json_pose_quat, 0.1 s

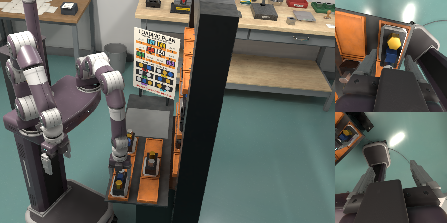R 274 -291 360, 0 1 -100, -1 -100 -1, 94. L 374 -14 85, 0 0 -100, -91 -42 0, 74. Base. Camera 1048 -1012 1399, -33 72 -60, 88 46 7
{"right": {"position": [0.274, -0.291, 0.360], "rotation": [0.004, -1.000, 0.004, 0.000], "gripper": 0.094}, "left": {"position": [0.374, -0.014, 0.085], "rotation": [0.001, -0.843, 0.538, 0.000], "gripper": 0.074}, "base": [0.000, 0.000, 0.000]}

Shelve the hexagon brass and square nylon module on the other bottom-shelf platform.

{"right": {"position": [0.274, -0.291, 0.359], "rotation": [0.003, -1.000, 0.004, -0.001]}, "left": {"position": [0.374, -0.013, 0.061], "rotation": [0.001, -0.843, 0.538, 0.001]}}
